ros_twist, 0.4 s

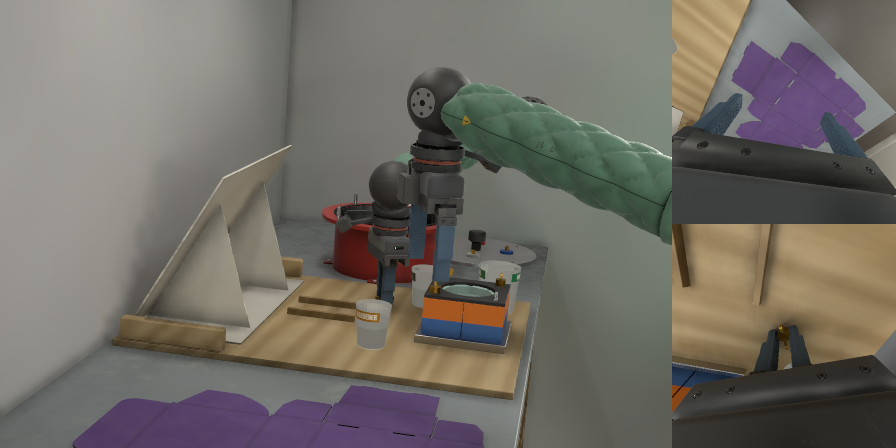R 739 -343 29, 0 0 -100, 7 -100 0, 16. L 824 197 234, 0 0 -100, 0 100 0, 110. Base. Camera 1236 1571 576, -20 -96 -21, -98 19 7

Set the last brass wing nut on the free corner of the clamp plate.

right_twist: {linear: {x: -0.001, y: 0.003, z: 0.082}, angular: {x: 0.00, y: 0.00, z: 0.01}}
right_gripper: {position: 0.000}
left_twist: {linear: {x: 0.000, y: 0.000, z: 0.000}, angular: {x: 0.00, y: 0.00, z: 0.00}}
left_gripper: {position: 0.110}
cmd_vel: {linear: {x: 0.000, y: 0.000}, angular: {z: 0.000}}
